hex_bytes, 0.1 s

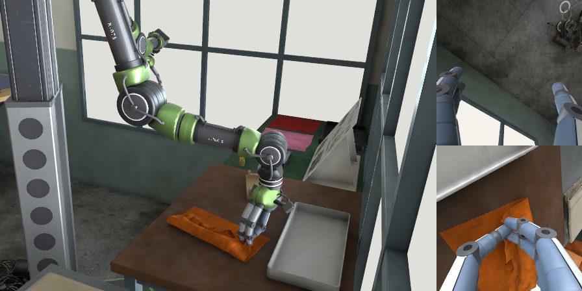R 103 566 845, -38 83 -41, -57 -56 -60, 0, tips 0 -5 145, 12 2 146, -12 3 146. L -345 429 1961, 0 100 0, -97 0 -24, 126, tips 0 75 145, 12 -74 147, -12 -74 147. Base. Camera 593, 2 35 94, 100 -5 0

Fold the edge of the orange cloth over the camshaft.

7F97F17E9800800800C0780073F8248008DB8178008DA80C800800800800800800000800800800800800800800800800800800800
